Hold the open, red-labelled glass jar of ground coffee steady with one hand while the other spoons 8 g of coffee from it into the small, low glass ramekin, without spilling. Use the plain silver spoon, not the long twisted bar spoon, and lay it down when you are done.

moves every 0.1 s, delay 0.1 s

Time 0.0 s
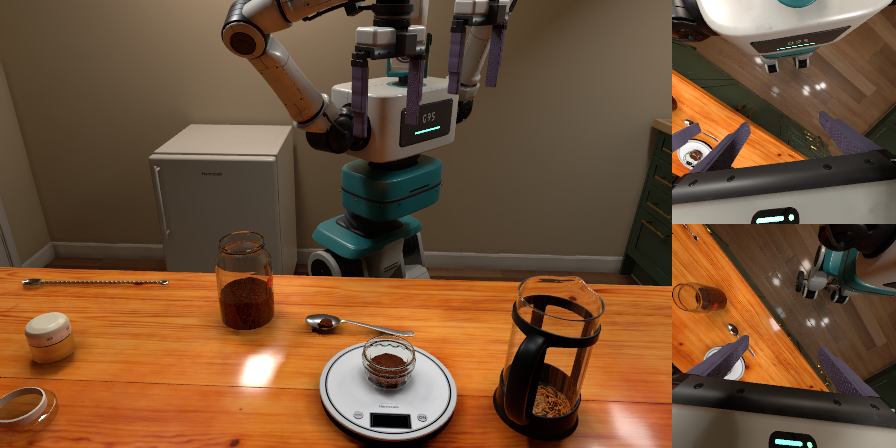C525 R523556473500600500574500567128e458514499 L573546518500600500574500567128e599502584

hold
R499500500499502498500 L501501499500499501500
R498499500498506494500 L502503497499498502500
R495497500497511488500 L504506494498495503500
R492495501496517483500 L507510490497492505500
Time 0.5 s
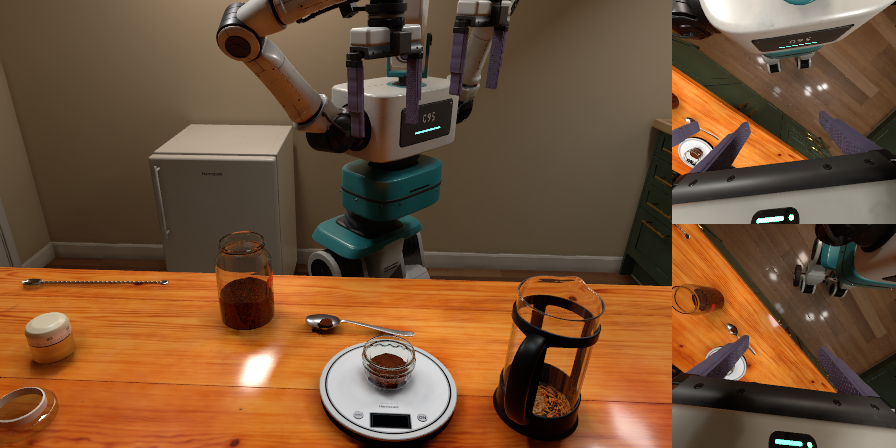C525 R522556473506600498578496562128e455516500 L573547517498600499573502569128e600502584

R491494501495520480500 L510514485496490508500
R491494500495521480500 L513518481495487510500
R491494499495521480500 L516521478495484511500e523505506
R490493499494521480500e471543508 L516521477494483512500e523506507
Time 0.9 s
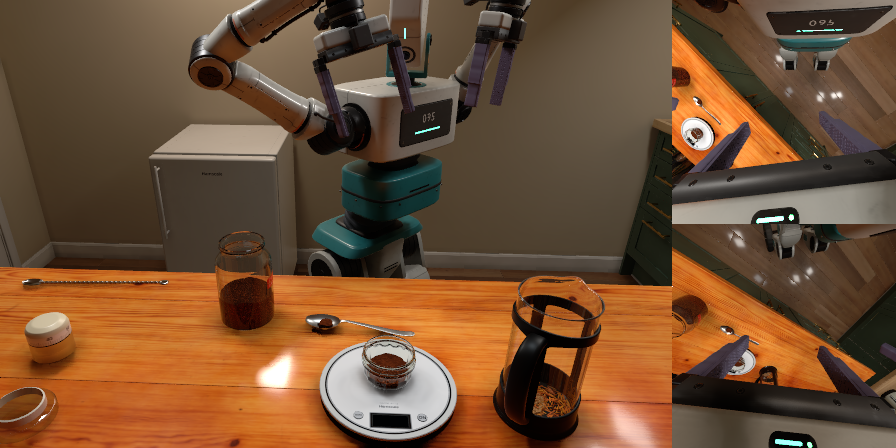C525 R518553473534593484589474537128e438530503 L578554510486599491558515580128e608504585

R487493498495521480500e475544506 L516521476493483512500e524508507
R486493497496521480500e480545504 L517521476493483512500e524508506
R485495496498521480500e483542508 L517522476494483512500e523509505
R482498495500522481500e484536521 L516522476495484513500e521511503
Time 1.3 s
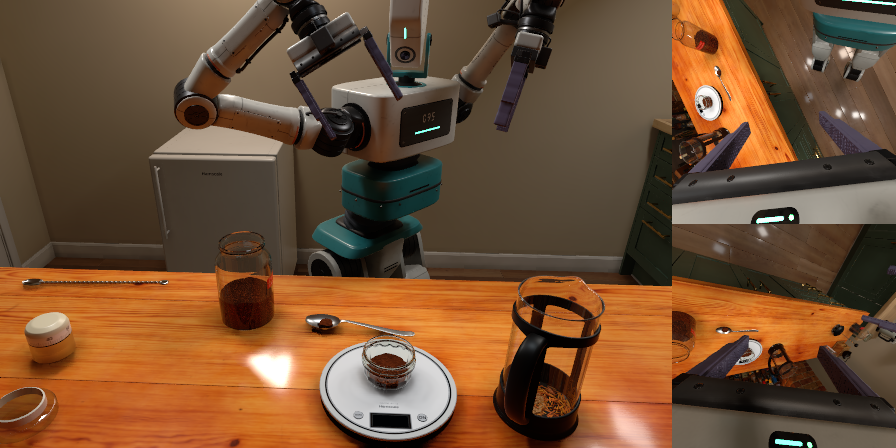C525 R513551472553577464584447511128e427551505 L586563499472593476530532590128e618507588

R478501493503522482500e484532532 L514521475495484513500
R475504491506522482500 L513521475495484514500
R473509488509521482500 L512521474496484515500
R470515485513520483500 L511522473497485516500
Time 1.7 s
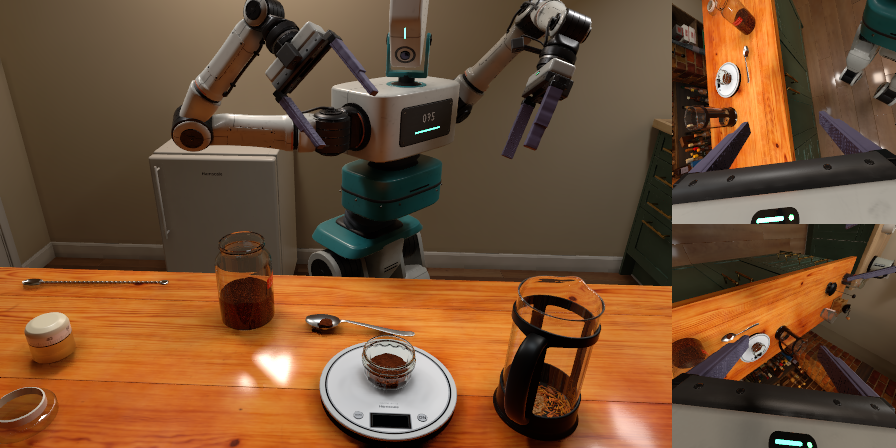C525 R505551469558564450567428485128e420566517 L591572489462585463504541591128e628513588

R468519483517518484500 L509521472497486516500
R467522481520515485500 L508521472497486517500
R466525480522514486500 L506521472498487518500
R466525480523514487500 L504521472498488518500
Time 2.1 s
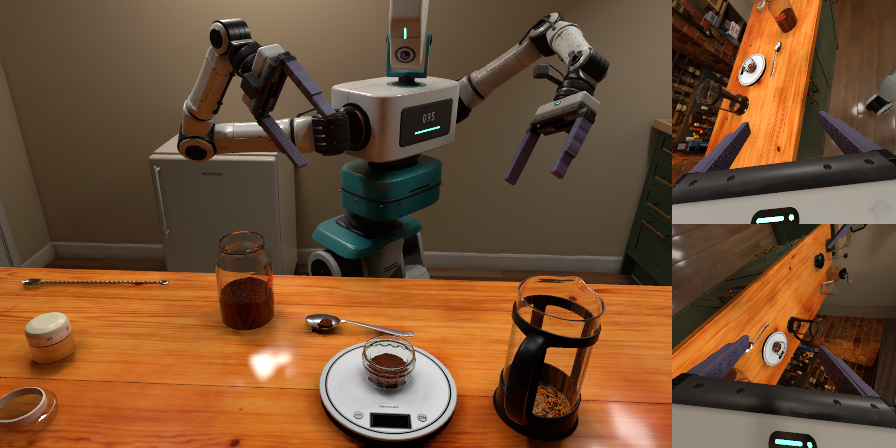C525 R489561460561562451535423446128e419576530 L596583475450570449469541586128e637522584

R467525480523514487500e500503506 L503520472498488519500
R467525480522514486500e500504503 L502520472499489519500
R467524479522514486500 L502520472499490519500e512536485
R467524479522514486500 L500519472499490520500e511539485
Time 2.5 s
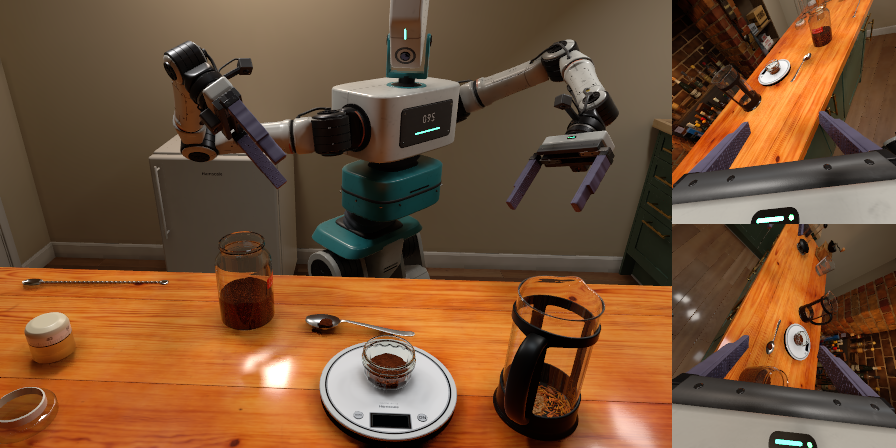C525 R474572451566563460505443418128e419578534 L597592463442553439444529578128e645537578

R467524480522514486500 L501519472499490519500
R467524480522514487500 L502519473499490519500
R469523480521513488500 L502516476499491517500
R473520482519512488500 L502514481499492514500
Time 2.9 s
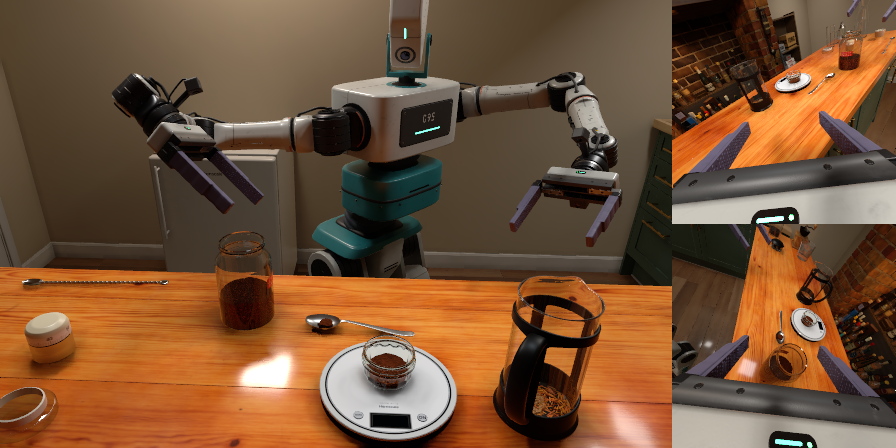C525 R459582442572561468477477405128e419576532 L598600450439535429427510568128e648556571

R478515486515510491500 L502510486499494510500
R486510491509506494500 L501506491500497506500
R493506495505503497500 L501502496500498503500
L500500499
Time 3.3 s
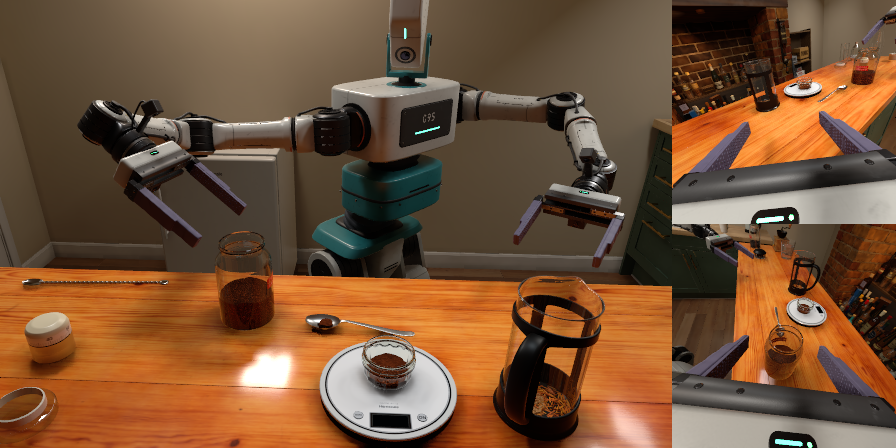C525 R451588437577557471464499407128e419574526 L598604445440527425422500562128e648568568

L500500500
hold
hold
R502503499
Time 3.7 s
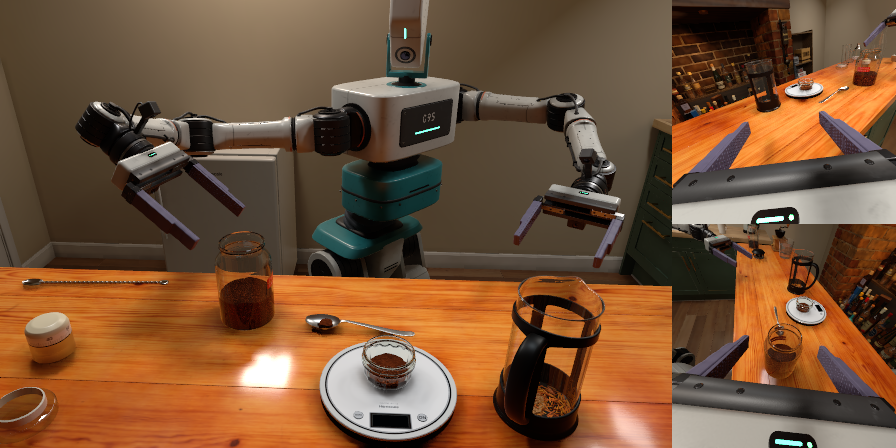C525 R451589437576557471464500407128e419574525 L598604445441526424421500562128e649568568

R504508498
R507516497
R511522495
R513524494e501513502
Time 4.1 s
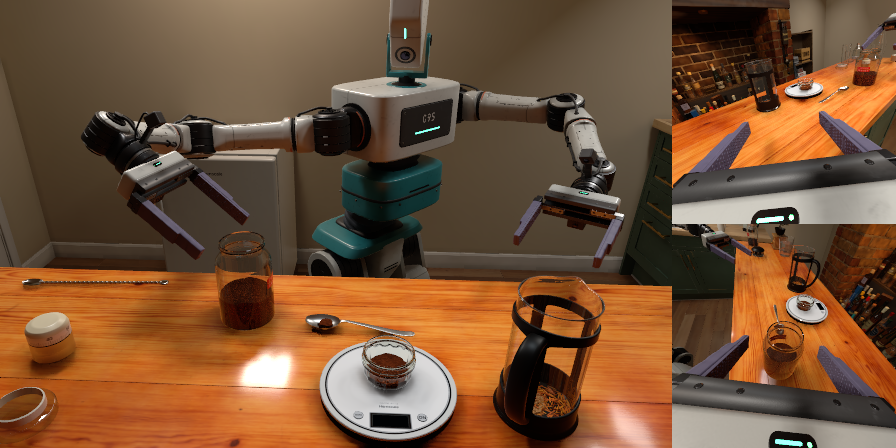C525 R453594435576557470464500407128e419575525 L598604445441526424421500562128e649568568

R514523494
R515520494
R515517494
R515515494
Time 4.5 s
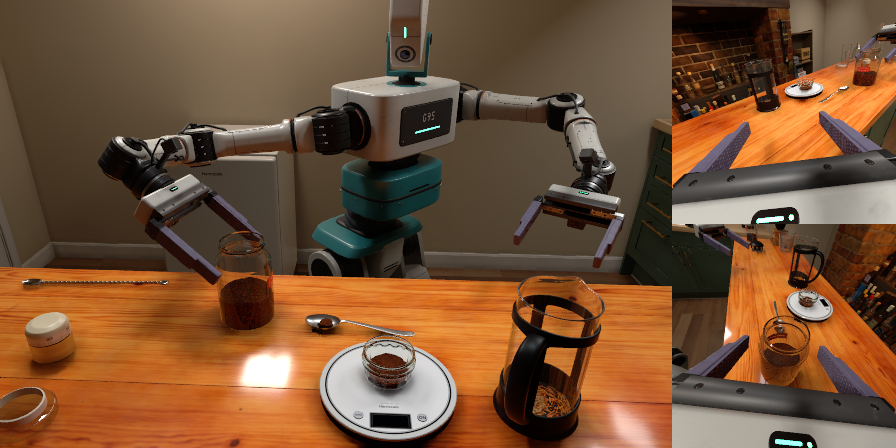C525 R459603433576557471464500407128e419580525 L598604445441526424421500562128e649568568

R515514494
R512510496
R508507497
hold
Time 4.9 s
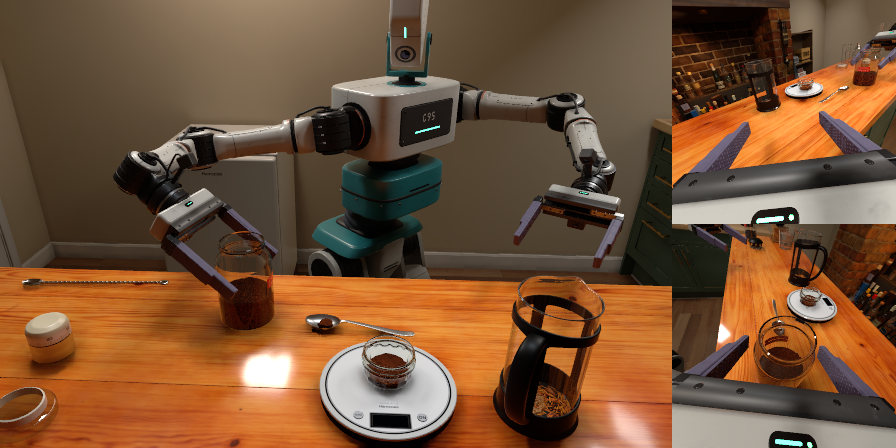C525 R466609430576557470464500407128e419581525 L598604445441526424421500562128e649568568

hold
R500500500
hold
R500500500500500500460
R500500500500500500460
R500500500500500500460
R500500500500500500460
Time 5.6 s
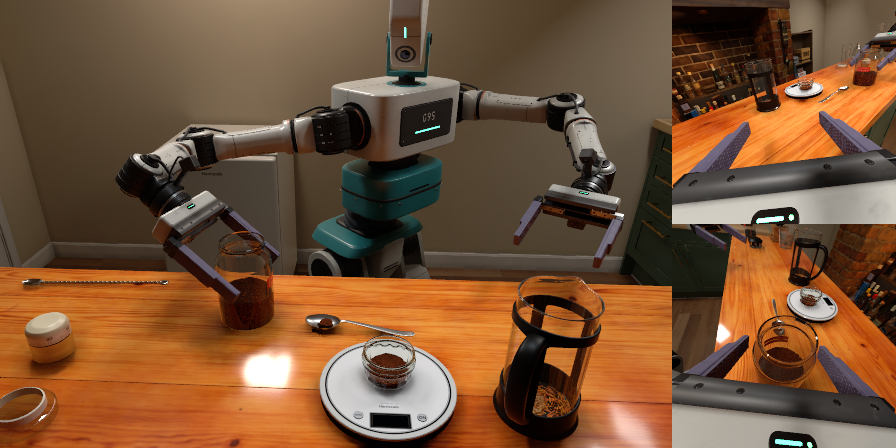C525 R466610430576557470464500407128e419581524 L598604445441526424421500562128e649568568

R500500500500500500460
R500500500500500500490
R500499500500500500490
R500494500500500500490
R501487500
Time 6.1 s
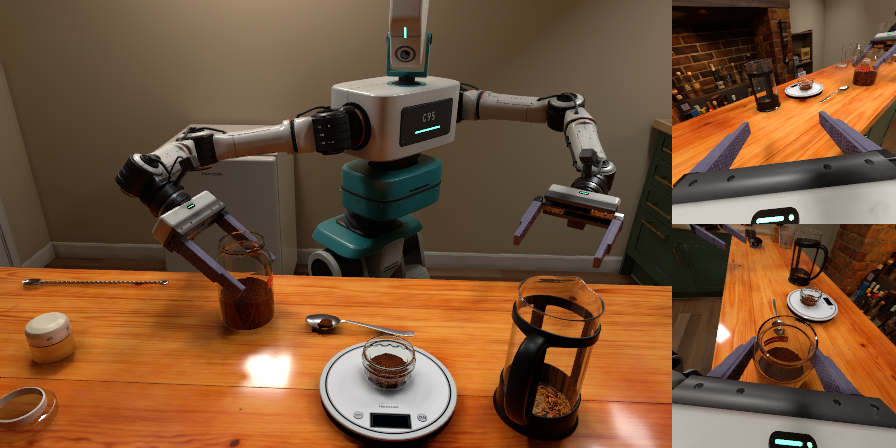C525 R466610430576558471464500407095e419581524 L598604445441526424421500562128e649568568

R503475500
R508468501
R523475501500497500500
R540486501499495500500
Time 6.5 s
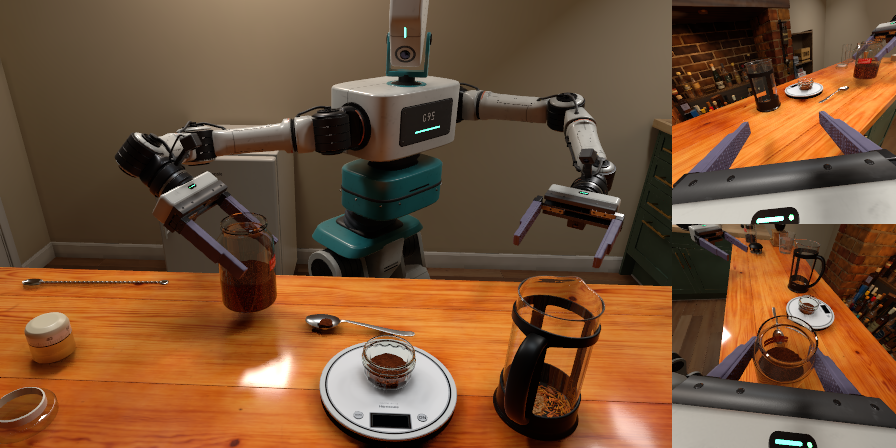C525 R469599430576558471464500407095e419578523 L598604445441526424421500562128e649568568

R549494501499495500500e502501487
R552498502500495500500
R552499502500494499500
R552499501500494499500
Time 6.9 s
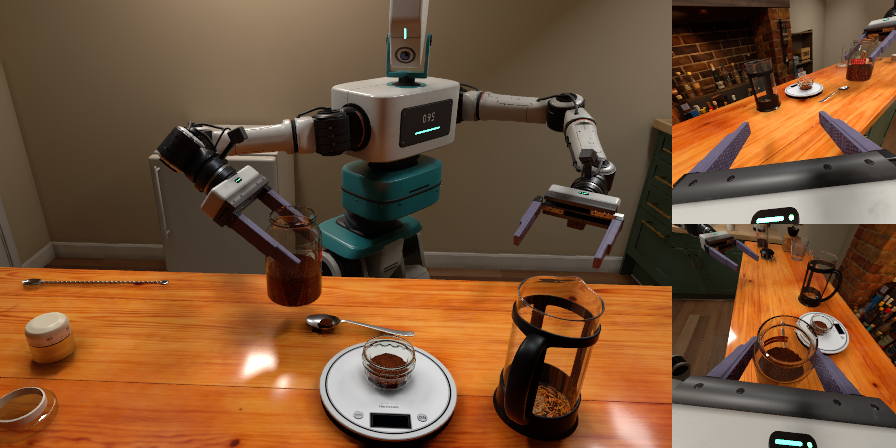C525 R491597431578558477472500404095e420577518 L598604445441526424421500562128e649568568

R552499501500494500500
R552499502500494501500
R552499502500494500500
R552499501500494500500
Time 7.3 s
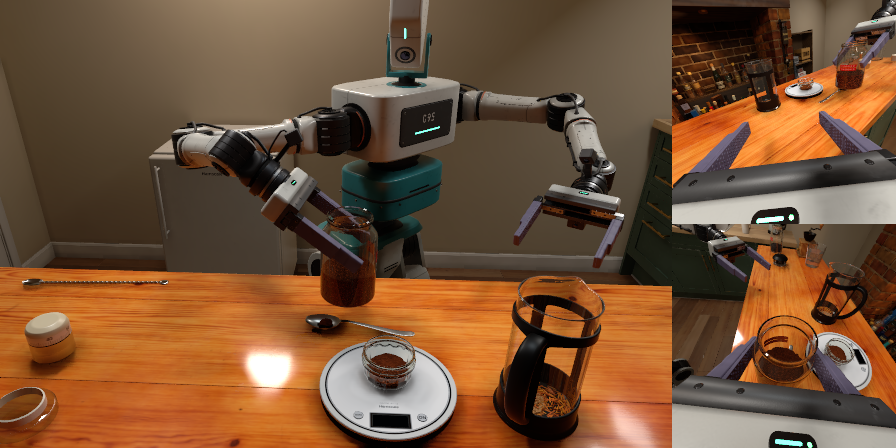C525 R514598431580559485482500402095e423574507 L598604445441526424421500562128e649568568

R552499501500495500500
R552499501499495499500
R551499502499494499500
R551499501500494500500
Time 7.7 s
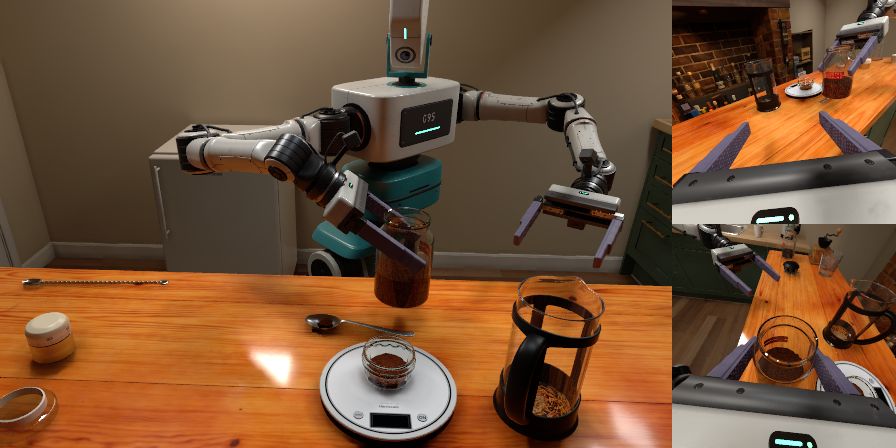C525 R538598432581558492490500400095e430572492 L598604445441526424421500562128e649568568

R552499500500495500500
R552499501500495499500
R551498501499494499500
R551498501499494499500e538498471 L499500500
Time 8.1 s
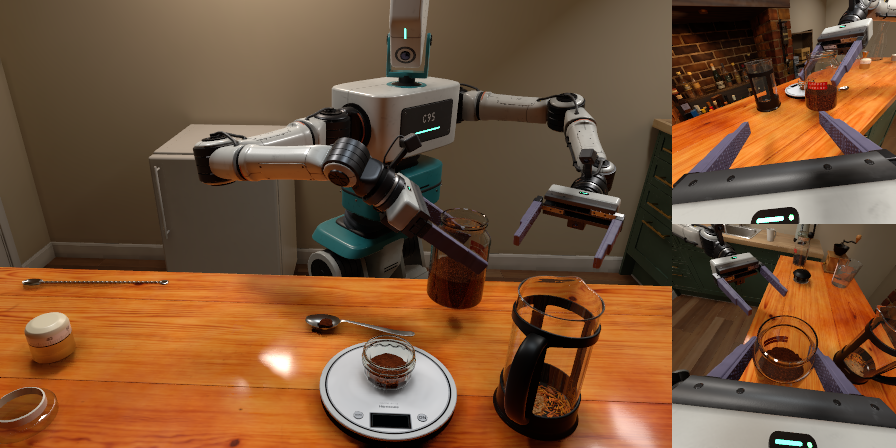C525 R559598433581558499498501400095e443572476 L598604445441526424421500562128e649568568

R552498501500495499500 L497501497
R551498500500495499500 L494502493
R546499500499495500500 L489505486
R539499500499496500500 L484507480
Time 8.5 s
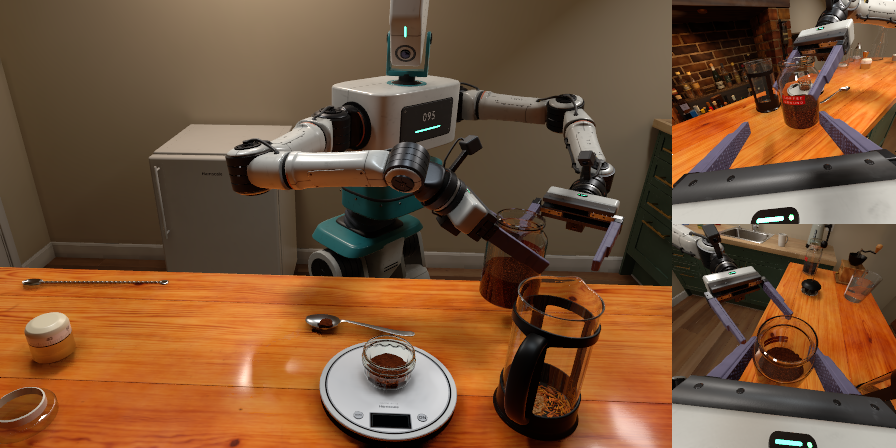C525 R582598433581558507508501400095e461572463 L597605443441526424421500562128e647569567

R527498500500498499500e524494491 L481508478e490506488
R515498500500499499500 L481507477e479509477
R506497499 L481507476e475510477
R501498499e502498500 L482507478e475508479
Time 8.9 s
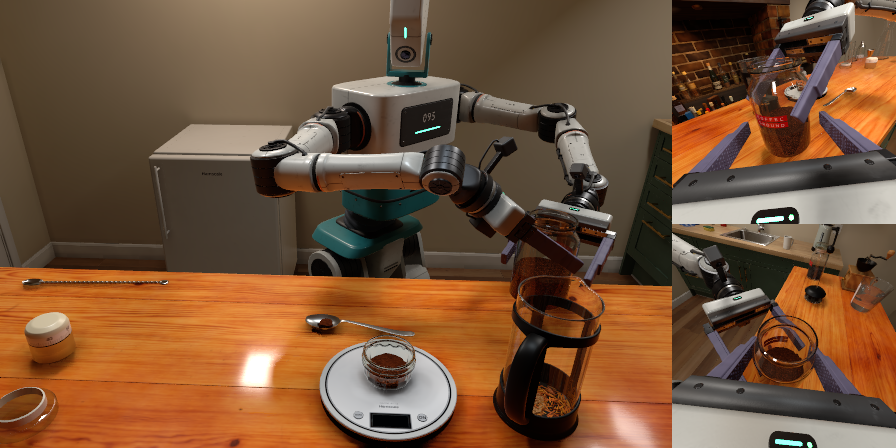C525 R595599434581558510513500401095e473571459 L588609432440526424421500562128e639573557

L487505484
L493503491
L497502496
L499500499
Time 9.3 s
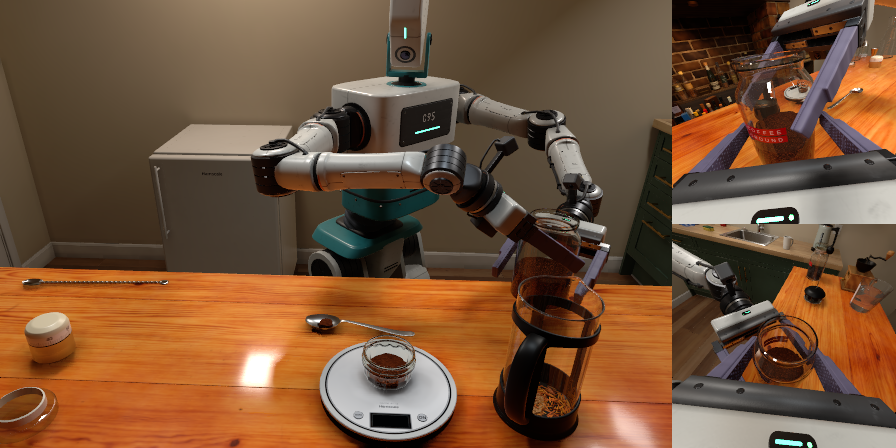C525 R595598433581557510512500401095e474571459 L584611426440526424421500562128e630576550

hold
hold
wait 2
L500500500500500500460
L500500500500500500460
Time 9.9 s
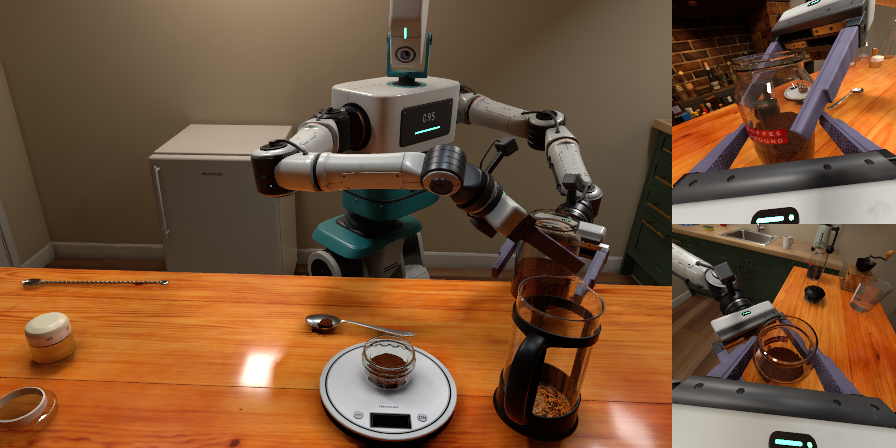C525 R595598433581557510512500401095e474571459 L583611426441526424421500562128e630576550

L499500501500500500460
L500500501500500500460
L499499501500501500460
L499499501500501500490
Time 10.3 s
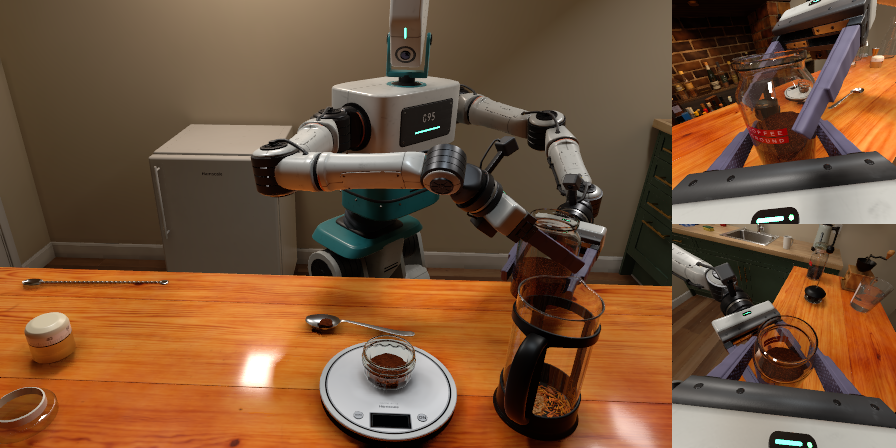C525 R595598433581558510512501401095e474571459 L584611426441526424421500562095e630576550

L499500501500500500490
L499499501500500500490
hold
hold
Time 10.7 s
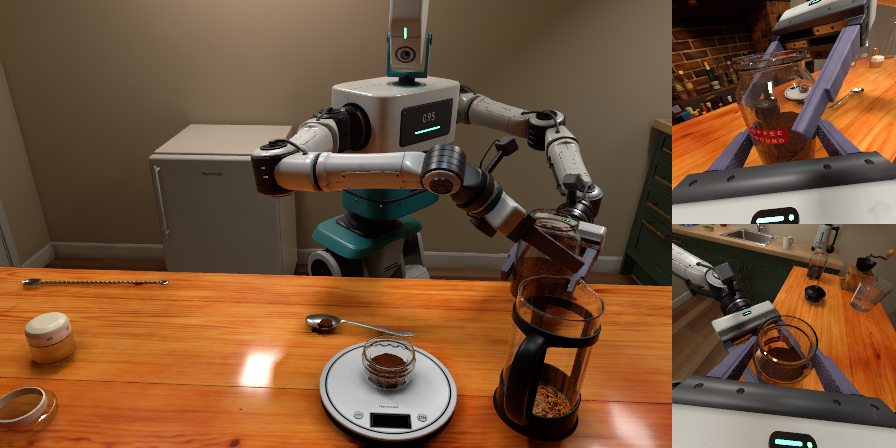C525 R595598433581558510512501401095e474571459 L584611426441526424421500562095e630576550

hold
hold
hold
R500500500499499500528
hold
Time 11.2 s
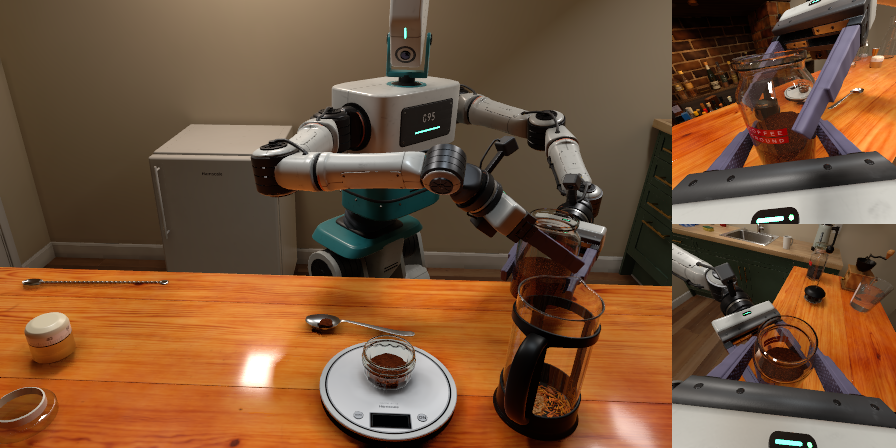C525 R595598433581558510512501401095e474570459 L584611426441526424421500562095e630576550

L499500501
hold
R500502501500500500500
hold
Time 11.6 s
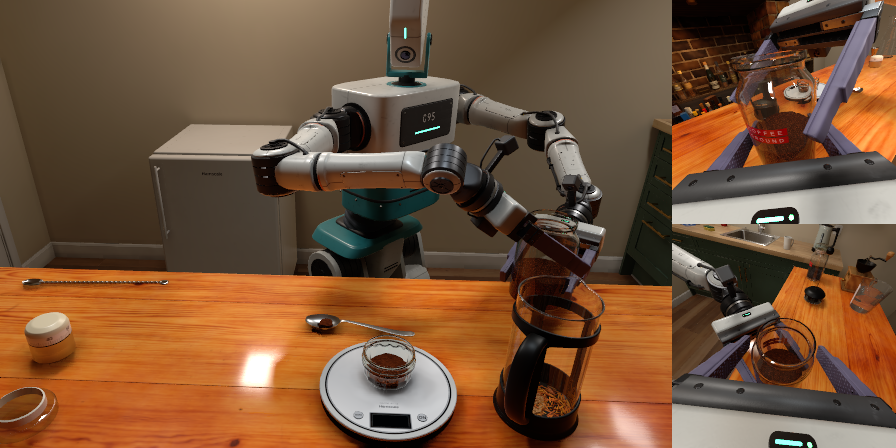C525 R595598433581557510513500401123e474570458 L583611426440526424421500562095e630576550

R497498500
R493493499
R487483499
R479473498
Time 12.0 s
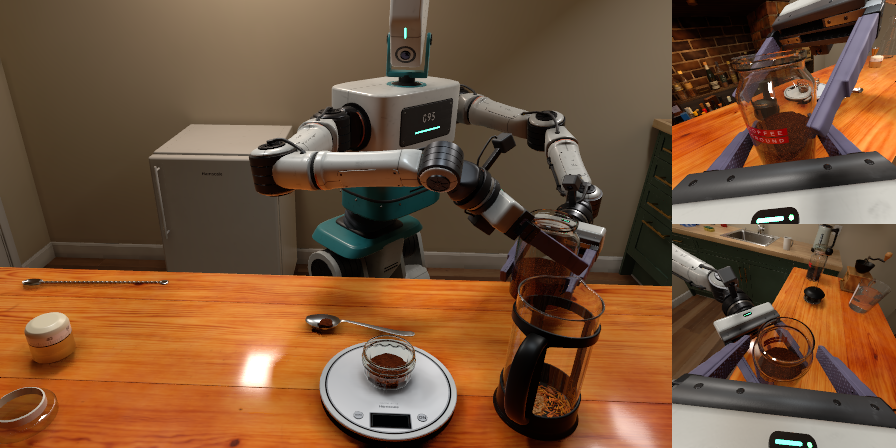C525 R594597433581557510513500401123e473570459 L583611426440526424421500562095e630576550

R472466497
R469463497501502501500
R468466496505507506500 L501498500499500499500
R468476495511515512500 L504497499498500496500
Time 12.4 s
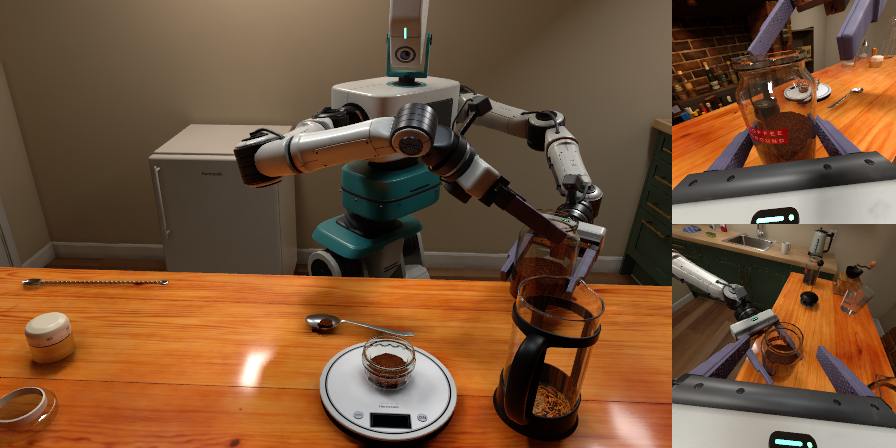C525 R581581431581558509510502400123e466567461 L583611426440526424421500562095e630576550

R473488496515522516500 L507497498496500492500
R478499497517525519500 L510496498495501489500
R482505498518526520500 L511495497494501488500
R483506499518527520500e519478497 L512494497494501487500
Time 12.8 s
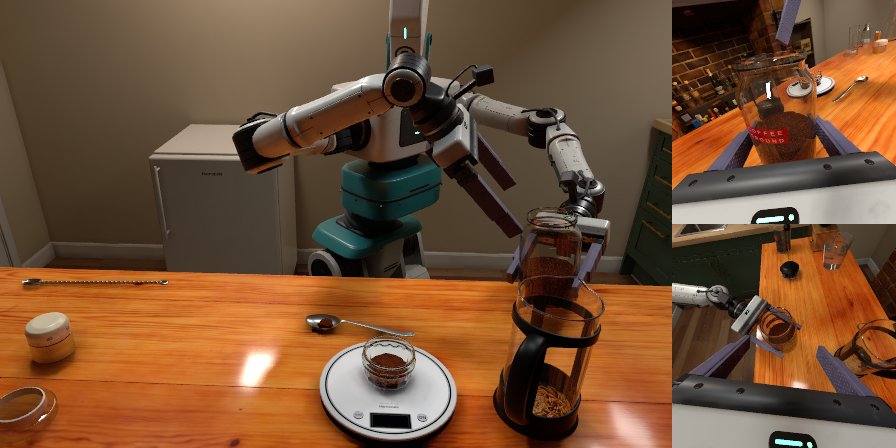C525 R570577430565576500474523406123e466561462 L587610425443529423423515562095e630574550

R483506500518527520500 L511494497495500487500
R482505501518527520500 L511494497495500487500
R482507501517527519500 L511495497494501487500
R482508501516528519500 L511496497494501487500
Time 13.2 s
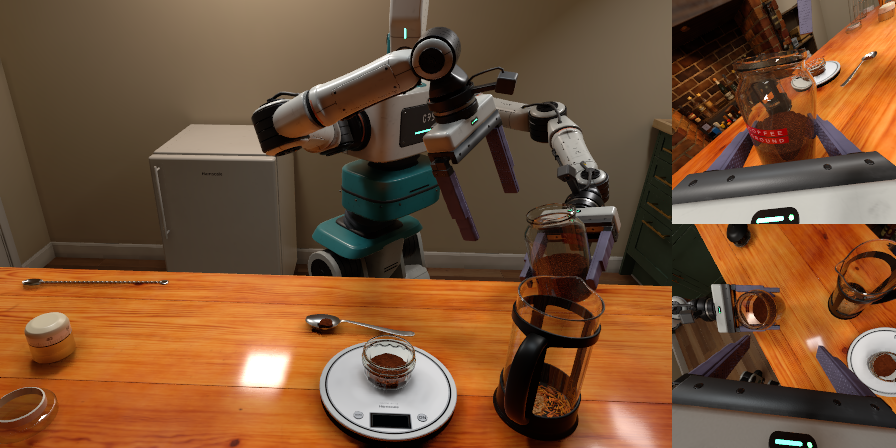C525 R562580429539592502431531435123e475552461 L592608423449533421429535561095e630570550

R481508501514529518500 L511495497495501487500
R480509501512531517500 L511496497495501487500
R479512501510532516500 L511496497495501487500
R479514500507533516500 L511496497495501488500
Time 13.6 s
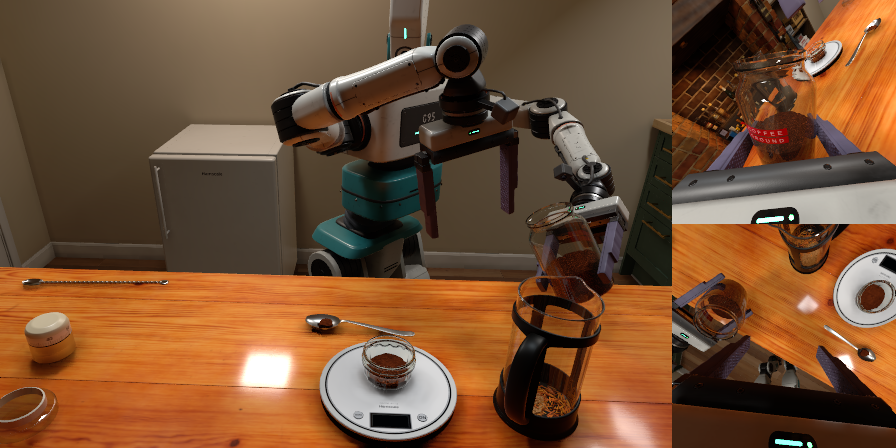C525 R553584430516598510404517480123e484548460 L597607422455536419439554558095e631568550

R478515499503534515500 L512496497496501487500
R478517499500534514500e494493503 L512496497496501487500
R477519498497534513500e491492504 L510496497496502487500
R477520497494534513500e490498503 L510497497496502487500
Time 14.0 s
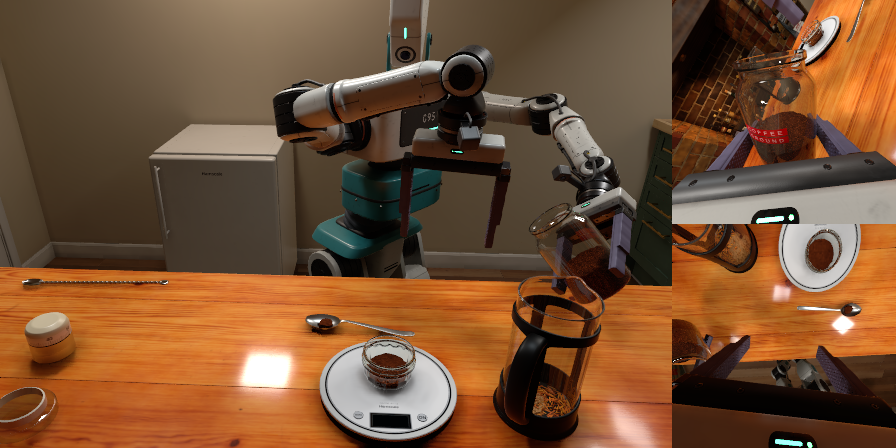C525 R545590429500599511403498525123e484546461 L601606420460539417450567555095e630566550

R476522497492534513500 L511497497496501487500
R476523497490534513500 L512497497496501486500
R475523497488533513500 L511498498497502486500
R475523497488533513500 L511498497497502487500
